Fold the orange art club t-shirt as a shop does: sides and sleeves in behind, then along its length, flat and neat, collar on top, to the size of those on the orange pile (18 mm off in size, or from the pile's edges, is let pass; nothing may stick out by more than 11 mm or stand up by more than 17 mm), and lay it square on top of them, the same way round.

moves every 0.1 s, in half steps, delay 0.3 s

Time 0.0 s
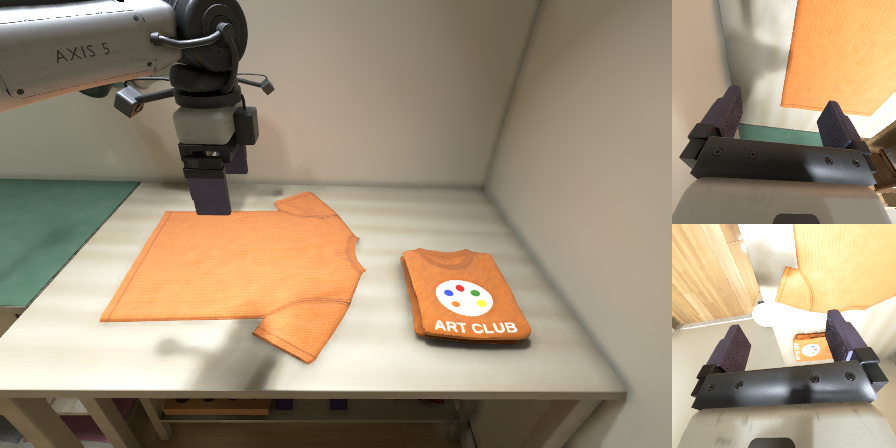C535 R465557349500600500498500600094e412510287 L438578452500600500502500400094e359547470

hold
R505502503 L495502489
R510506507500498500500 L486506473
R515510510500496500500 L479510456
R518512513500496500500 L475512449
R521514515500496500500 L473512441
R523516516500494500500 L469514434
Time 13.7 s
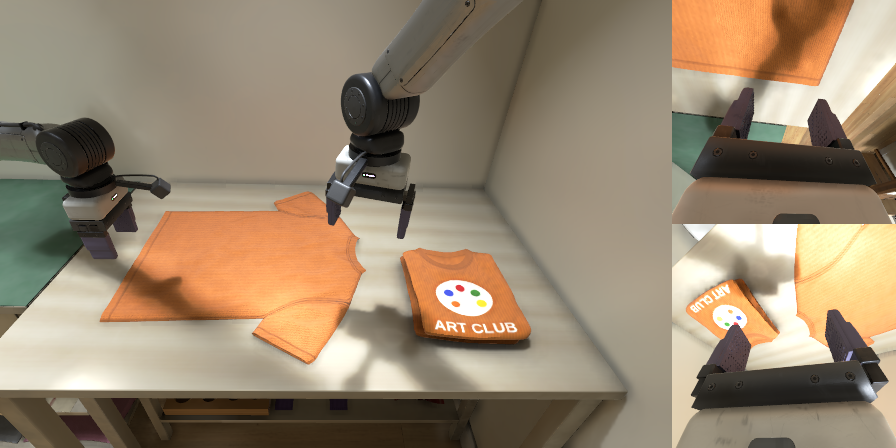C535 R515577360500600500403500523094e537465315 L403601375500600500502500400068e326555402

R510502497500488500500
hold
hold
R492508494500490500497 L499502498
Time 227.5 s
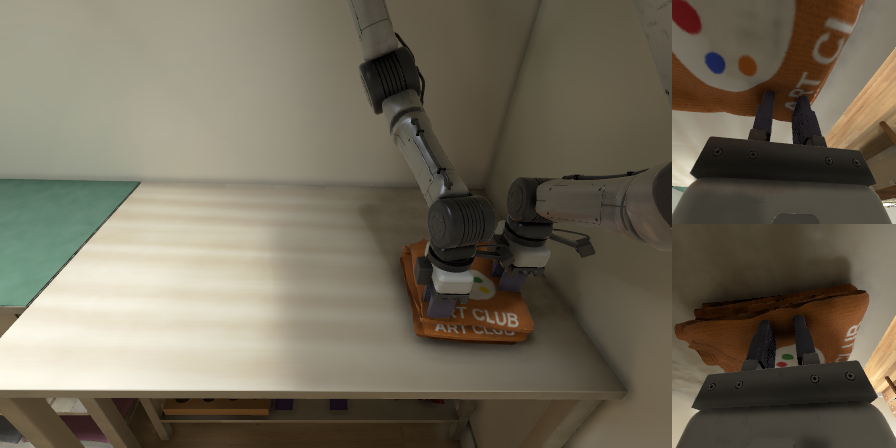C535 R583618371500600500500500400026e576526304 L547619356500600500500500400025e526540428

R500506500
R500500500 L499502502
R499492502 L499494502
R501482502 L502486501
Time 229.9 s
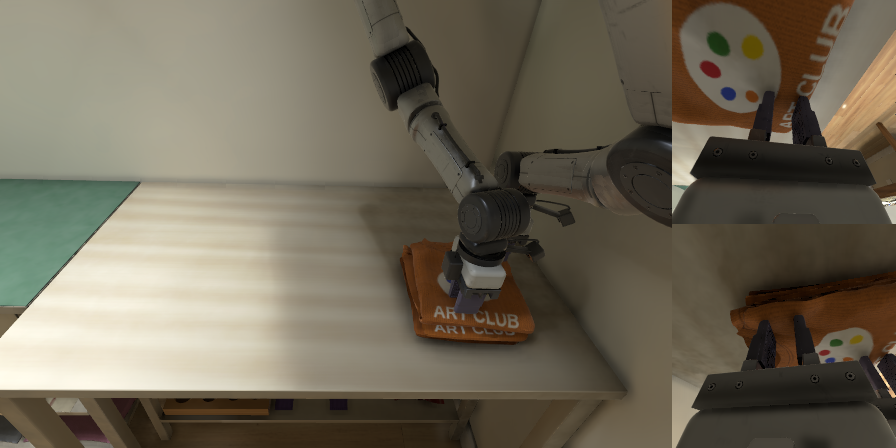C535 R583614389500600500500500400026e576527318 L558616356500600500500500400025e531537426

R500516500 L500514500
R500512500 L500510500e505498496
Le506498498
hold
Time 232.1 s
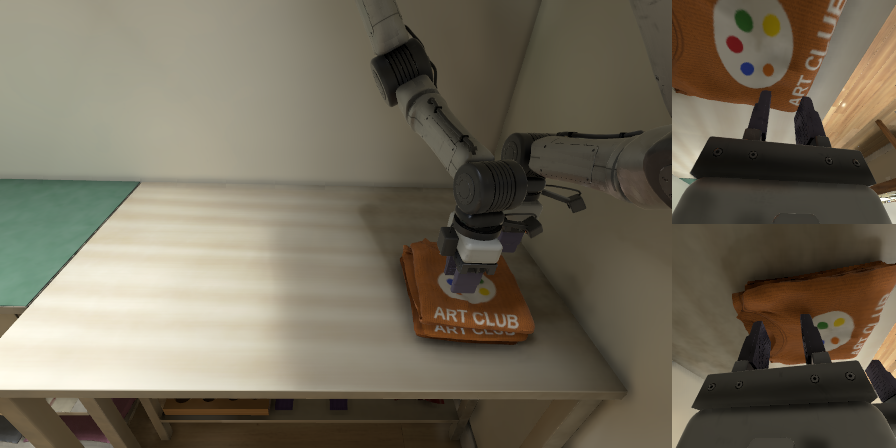C535 R582603386500600500500500400044e580524312 L555603360500600500500500400037e532537435

R498470480500500500511 L481468528501500502516
R498472480 L482470526
R499474482500500500511 L484474525500500500510
R499478484 L486478523
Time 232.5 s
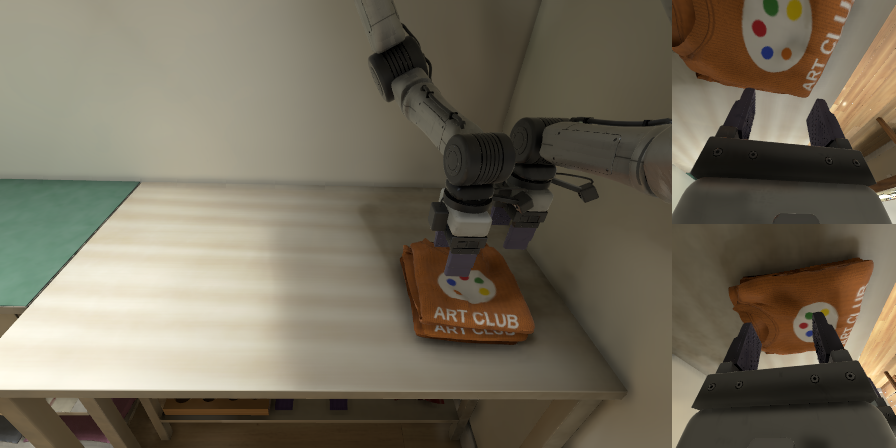C535 R582594381500600500500500400073e582520304 L550594366500600500500500400074e532537445

R498482486500500500511 L487482520500500500511
R499488490 L489486513
R500492494 L495492510
L497496503
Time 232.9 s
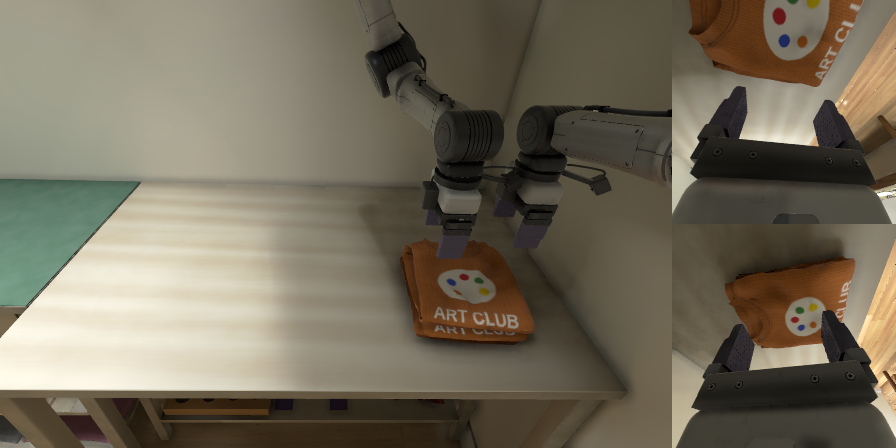C535 R581590378500600500500500400088e583518301 L547590371500600500500500400088e531537450

hold
hold
hold
R501504502 L501506504e505496505
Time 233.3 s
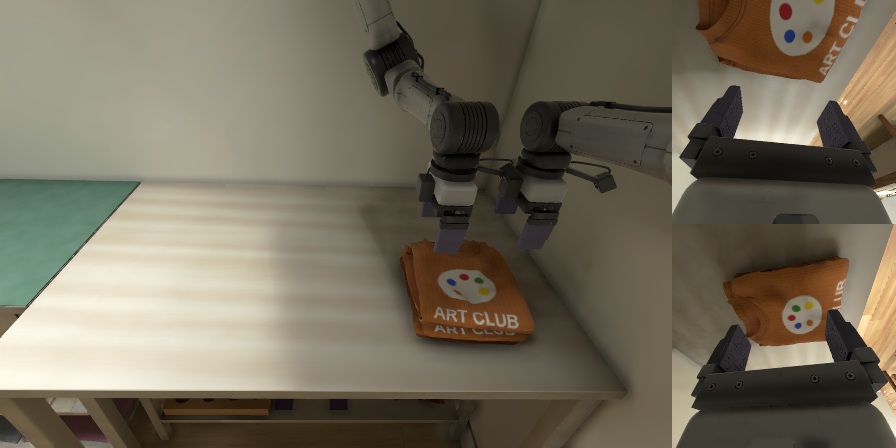C535 R581588376500600500500500400094e583517299 L546588372500600499500499400094e530537453

R502510506 L503512510
R501518510498500501500 L504520520
R502526514 L503528524498500501500
R503534518 L504536530
R505538517498500501500 L507540531498500501500
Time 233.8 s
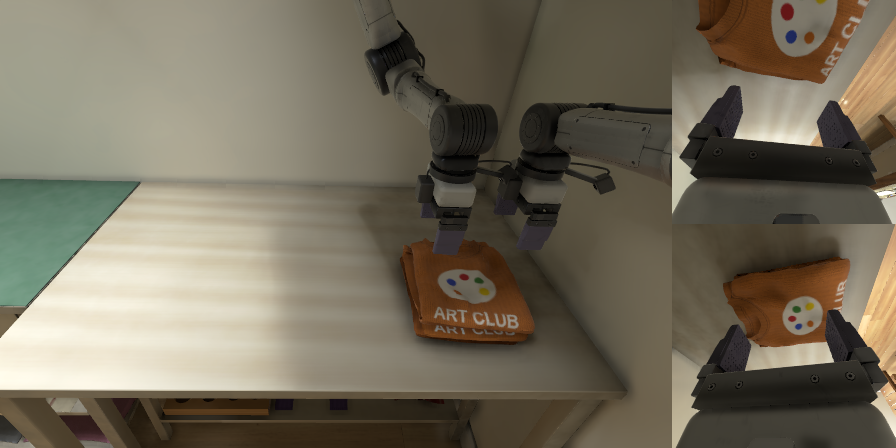C535 R582590377500600499500499400094e583518301 L546590374500600500500500400094e530537455

R505538517 L505542532
R505540517498500499500 L505544532498500501500
R504540515 L504544530
R502538516 L504540528498500499500
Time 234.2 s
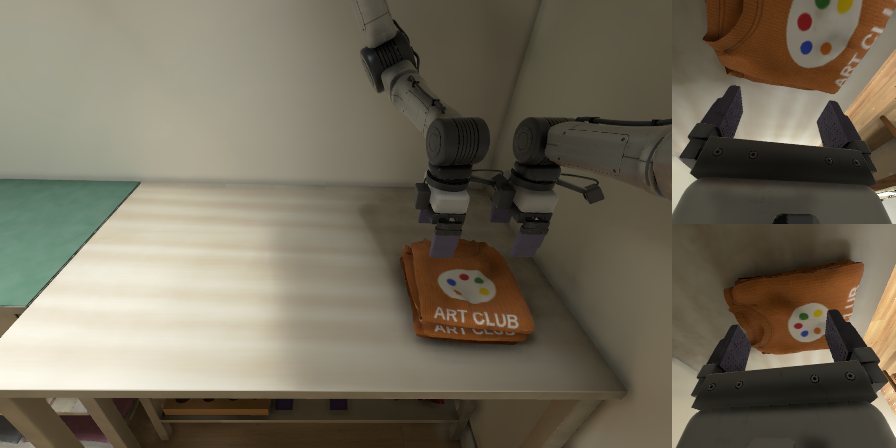C535 R582596380499600498500498400094e582520305 L547597379500600499500499400094e528537458

R503534510498500501500 L504536520e497498511
R502530506 L501530512
R502526501 L503524503
R500524500 L500522500
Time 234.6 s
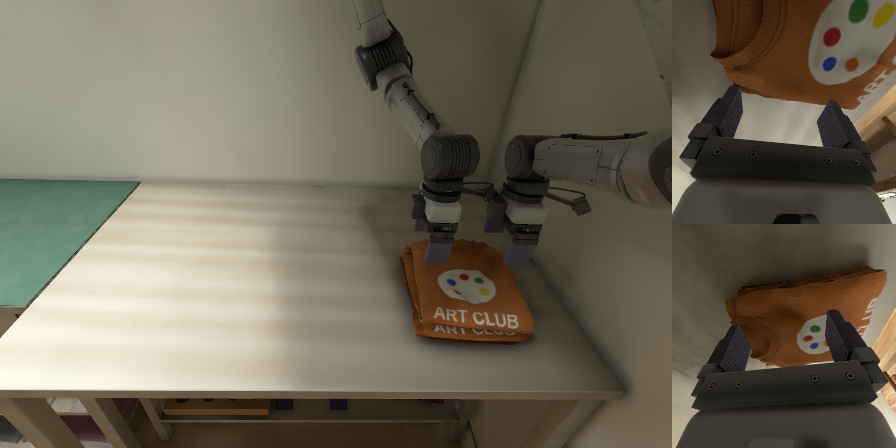C535 R583605384500600497500497400094e580524312 L548606386500600497500497400094e525537462

R498524501 L500520500
R500522500 L500520500
R500520500 L500520500
R500520500 L498518501
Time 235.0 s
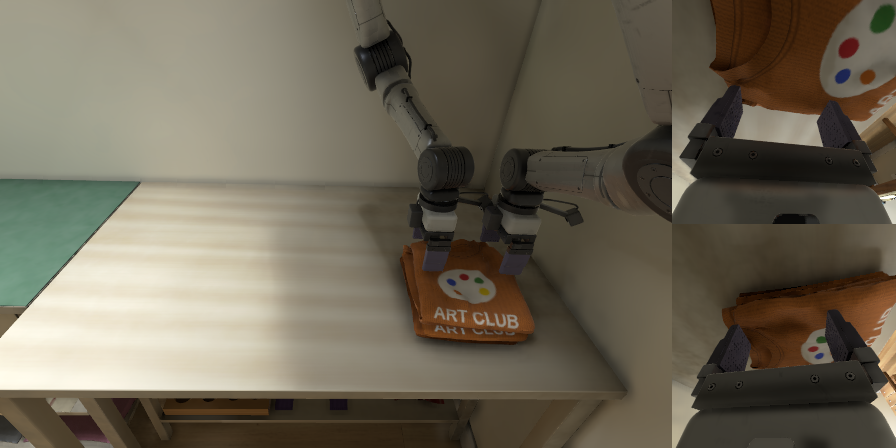C535 R584611385499600496500496400094e578526315 L549612388500600497500497400094e525537462

R500518500 L498514501
R500514500 L500512500
R500510500 L502510499
R500508500 L500508500
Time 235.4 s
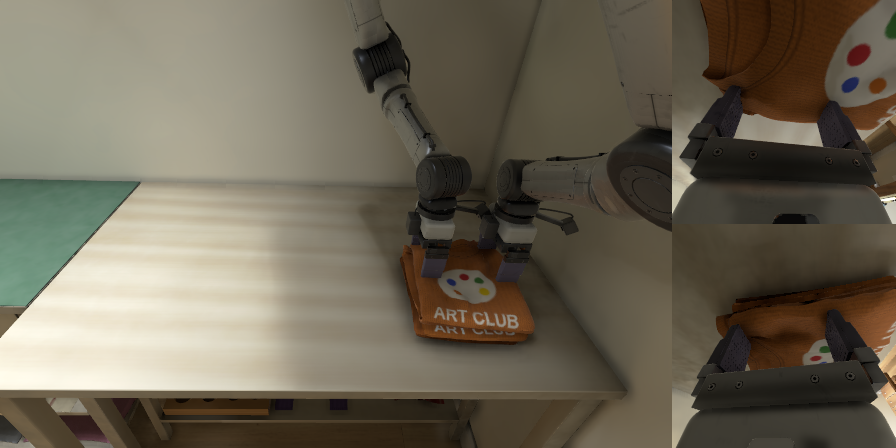C535 R583616385499600496500496400094e576528318 L548617388500600497500497400094e524538460

R500506500
hold
hold
L499500498
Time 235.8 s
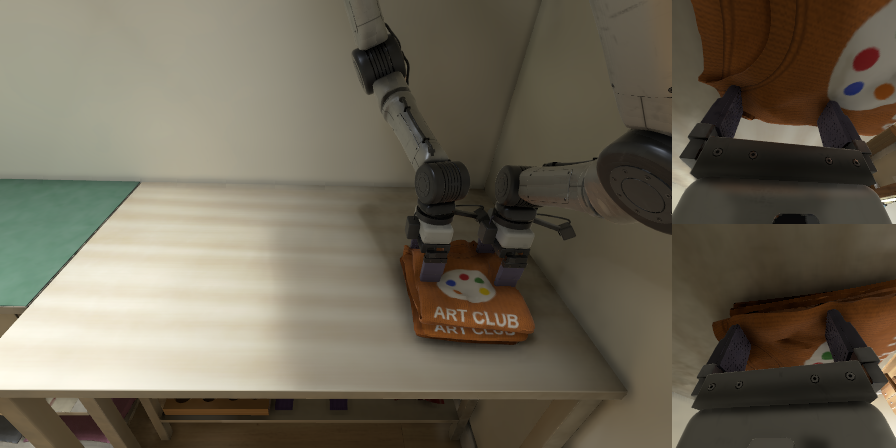C535 R584619385499600496500496400094e575528318 L548619388500600497500497400094e524539459

R501500502
L497502497498498501500
R499500502 L495502497
R499500502 L495500497500498500500
R499500504 L495500495
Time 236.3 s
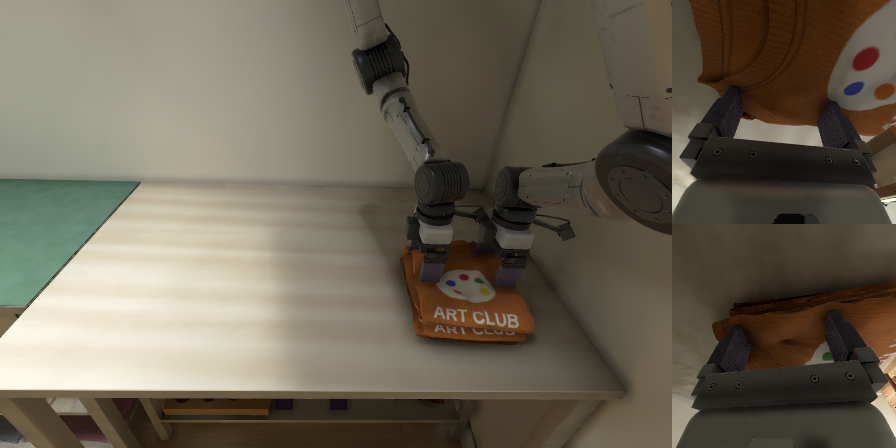C535 R584619385499600496500496400094e575528319 L548619387500600497500497400094e524539459

L495500495500496500500
R499502504 L495500495
L495500495501498502500
R499500504 L496500495500498500500
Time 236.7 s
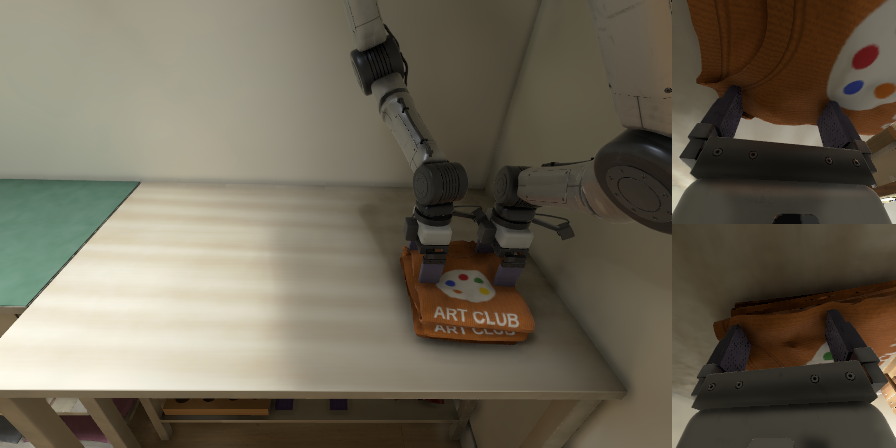C535 R583619386499600496500496400094e575528319 L547619387500600496502496400094e522539459

L496502495500498500500
R499500502 L495502497500498500500
L498500499
L498500499
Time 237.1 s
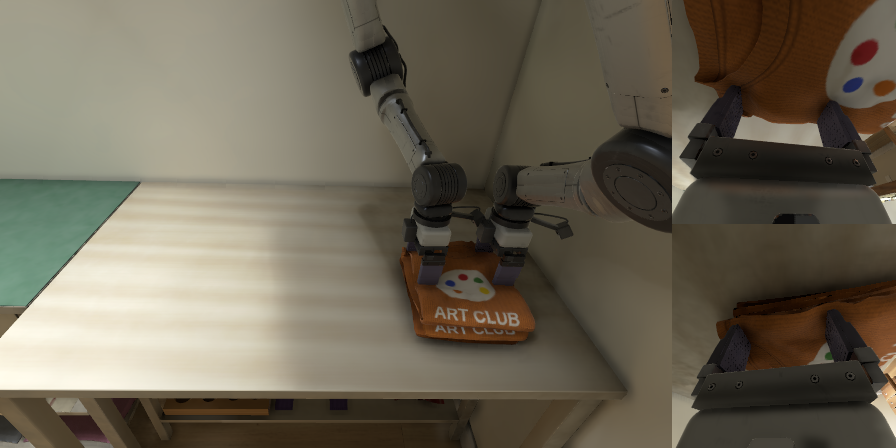C535 R583619386499600496500496400094e575529320 L547619386500600496504496400094e522539458

R501500502
hold
hold
hold
